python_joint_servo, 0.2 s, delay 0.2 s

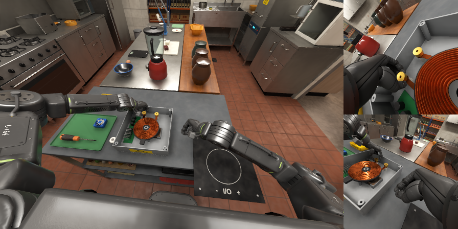R joints 33 40 -56 135 28 -74 73, 398 -23 152, -6 43 -90, 99 16 1, 0, tips 13 36 102, 20 42 105, 4 41 105, -8 35 51, -18 34 46. L joints 85 51 -117 94 54 -29 46, 564 227 59, -1 1 -100, -93 38 1, 16, tips 9 -26 103, 21 -54 105, 6 -56 106, -8 -35 48, -18 -34 43. Torso joints 818. Base. Head 6 52. Camera 128 8 622, 62 6 -78, 10 -99 0
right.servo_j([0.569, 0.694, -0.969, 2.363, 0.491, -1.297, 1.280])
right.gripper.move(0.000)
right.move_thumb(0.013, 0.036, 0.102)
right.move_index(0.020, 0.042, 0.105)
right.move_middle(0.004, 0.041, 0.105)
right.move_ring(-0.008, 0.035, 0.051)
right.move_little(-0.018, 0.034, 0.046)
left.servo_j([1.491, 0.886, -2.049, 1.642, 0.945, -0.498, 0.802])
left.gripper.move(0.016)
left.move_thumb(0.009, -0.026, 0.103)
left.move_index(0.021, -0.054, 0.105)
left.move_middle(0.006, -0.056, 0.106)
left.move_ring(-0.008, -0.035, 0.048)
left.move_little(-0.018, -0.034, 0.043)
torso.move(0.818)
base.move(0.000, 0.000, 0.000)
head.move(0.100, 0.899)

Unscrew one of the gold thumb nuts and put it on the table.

right.servo_j([0.566, 0.695, -0.970, 2.358, 0.489, -1.291, 1.278])
right.move_thumb(0.014, 0.037, 0.102)
right.move_index(0.020, 0.040, 0.104)
right.move_middle(0.004, 0.040, 0.104)
left.servo_j([1.330, 0.788, -1.829, 1.691, 0.630, -1.128, 1.657])
left.gripper.move(0.002)
left.move_thumb(0.017, -0.044, 0.097)
left.move_index(0.018, -0.043, 0.101)
left.move_middle(0.004, -0.044, 0.101)
left.move_ring(-0.009, -0.036, 0.047)
left.move_little(-0.018, -0.035, 0.043)
torso.move(0.819)
